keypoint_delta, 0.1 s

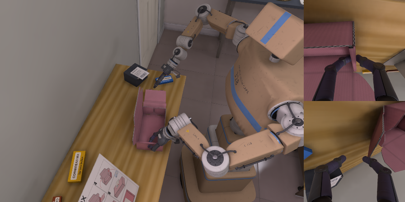R 30 982 951, -59 70 -41, -9 -56 -82, 42, tips 0 -30 146, 0 29 147. L -3 1009 557, -55 83 6, -12 0 -99, 2, tips 0 9 145, 0 -10 145. Base. Camera 1067, 0 77 64, 100 -1 0

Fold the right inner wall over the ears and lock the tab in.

R490518492500503503499498495i500500500 L500505500503501506502501497t500472484i500544465
